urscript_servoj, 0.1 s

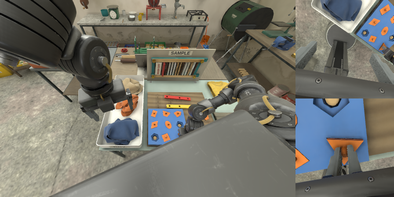R joints 51 58 -115 130 -50 -50 -10, 199 -335 63, -1 0 -100, -38 -93 0, 13. L joints 125 4 -87 128 -70 30 -139, 317 19 480, 0 0 -100, 0 -100 0, 110. Torso joints 903. Camera 118 -28 789, 54 -22 -81, -38 -93 0
servoj([0.8964, 1.0184, -2.0043, 2.2720, -0.8798, -0.8788, -0.1771]) # right
rq_move(226) # right
servoj([2.1863, 0.0643, -1.5210, 2.2365, -1.2233, 0.5247, -2.4291]) # left
rq_move(0) # left
set_torso([0.903])

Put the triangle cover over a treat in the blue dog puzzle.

servoj([0.8738, 1.0156, -1.9977, 2.2483, -0.8457, -0.8809, -0.2138]) # right
rq_move(235) # right
servoj([2.1859, 0.0650, -1.5215, 2.2366, -1.2234, 0.5244, -2.4299]) # left
